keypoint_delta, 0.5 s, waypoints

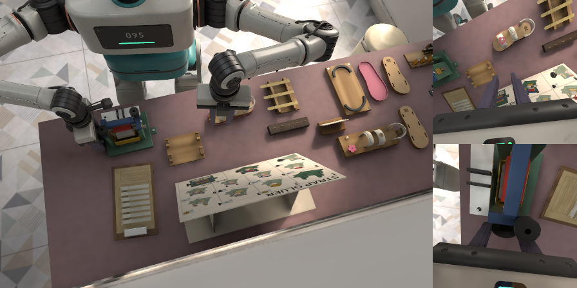R -347 968 355, 0 100 0, 25 0 -97, 54. L 44 816 361, 1 100 0, 100 -1 -2, 32. Base. Camera 999, 4 94 33, 100 -4 0

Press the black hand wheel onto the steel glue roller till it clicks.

R502499501502501490497501509 L501500501500501499500501499
